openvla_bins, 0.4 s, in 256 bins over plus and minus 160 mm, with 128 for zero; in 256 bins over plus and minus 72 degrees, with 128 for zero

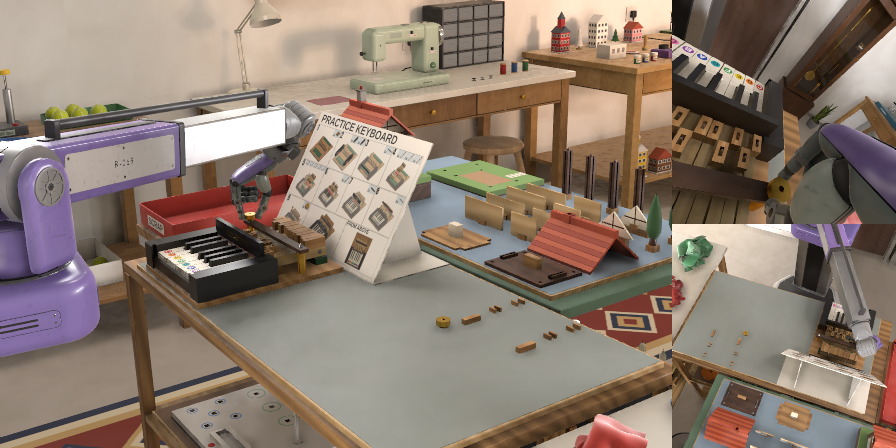R -189 -23 2070, 3 95 31, -99 7 -13, 5, tips 15 31 121, 15 66 122, 6 35 86, -9 31 77, -18 32 69. Base. Camera 714, -4 -95 -31

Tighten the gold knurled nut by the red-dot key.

128 128 128 129 167 140 0 129 133 126 129 123 126 128 127 124 128 127 125 129 127 124 128 128 128
